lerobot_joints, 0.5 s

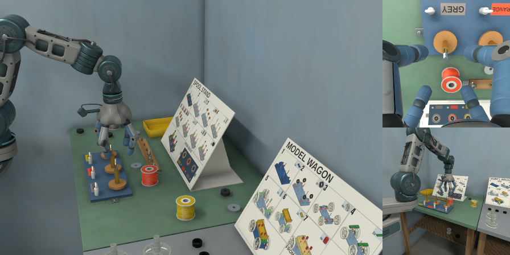R joints 29 -30 13 107 -2 60 -55, 569 -66 957, 1 2 -100, 54 84 2, 75, tips 0 -47 157, 46 0 157, 0 47 157, -47 0 157. Torso joints 570. Base. Camera 698 -1315 1544, 8 92 -39, 100 -9 0
{"j1.pos": 28.6, "j2.pos": -29.7, "j3.pos": 13.1, "j4.pos": 106.6, "j5.pos": -1.8, "j6.pos": 59.8, "j7.pos": -54.7, "grip.pos": 46, "thumb_x.pos": 0.0, "thumb_y.pos": -47.0, "thumb_z.pos": 157.3, "index_x.pos": 46.2, "index_y.pos": 0.0, "index_z.pos": 157.1, "middle_x.pos": 0.0, "middle_y.pos": 46.6, "middle_z.pos": 157.2, "ring_x.pos": -47.0, "ring_y.pos": 0.0, "ring_z.pos": 157.2, "t1.pos": 569.5, "forward.pos": 0.0, "left.pos": 0.0, "turn_left.pos": 0.0}

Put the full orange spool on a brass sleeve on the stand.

{"j1.pos": 20.4, "j2.pos": -23.8, "j3.pos": 33.3, "j4.pos": 84.2, "j5.pos": -0.3, "j6.pos": 62.2, "j7.pos": -53.7, "grip.pos": 47, "thumb_x.pos": 0.0, "thumb_y.pos": -47.2, "thumb_z.pos": 157.4, "index_x.pos": 46.3, "index_y.pos": 0.0, "index_z.pos": 156.8, "middle_x.pos": 0.0, "middle_y.pos": 46.2, "middle_z.pos": 156.8, "ring_x.pos": -46.3, "ring_y.pos": 0.0, "ring_z.pos": 157.0, "t1.pos": 569.6, "forward.pos": 0.0, "left.pos": 0.0, "turn_left.pos": 0.0}
